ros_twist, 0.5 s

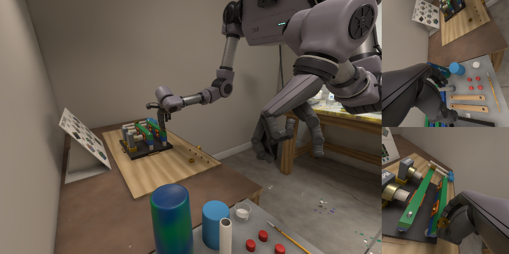R 405 -399 141, 0 -1 -100, -29 -96 1, 26, tips 17 26 124, 22 66 125, 5 68 126, -12 43 55, -28 40 51. L 450 343 298, 4 38 -93, -52 80 30, 65, tips 15 -7 125, 24 -86 125, 5 -87 125, -11 -40 66, -27 -37 60. Base. Camera 772 510 466, -49 -81 -32, -84 53 -5

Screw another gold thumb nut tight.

right_twist: {linear: {x: 0.000, y: 0.000, z: 0.000}, angular: {x: 0.01, y: 0.00, z: 0.22}}
right_gripper: {position: 0.035}
right_thumb: {thumb_x: -0.003, thumb_y: -0.008, thumb_z: 0.001}
right_index: {index_x: 0.002, index_y: 0.013, index_z: 0.000}
right_middle: {middle_x: 0.000, middle_y: 0.004, middle_z: 0.000}
right_ring: {ring_x: 0.000, ring_y: -0.004, ring_z: 0.016}
right_little: {little_x: 0.000, little_y: -0.004, little_z: 0.014}
left_twist: {linear: {x: 0.000, y: 0.000, z: 0.000}, angular: {x: 0.00, y: 0.00, z: 0.00}}
left_gripper: {position: 0.065}
left_thumb: {thumb_x: 0.000, thumb_y: 0.000, thumb_z: 0.000}
left_index: {index_x: 0.000, index_y: 0.000, index_z: 0.000}
left_middle: {middle_x: 0.000, middle_y: 0.000, middle_z: 0.000}
left_ring: {ring_x: 0.000, ring_y: 0.000, ring_z: 0.000}
left_little: {little_x: 0.000, little_y: 0.000, little_z: 0.000}
cmd_vel: {linear: {x: 0.000, y: 0.000}, angular: {z: 0.000}}
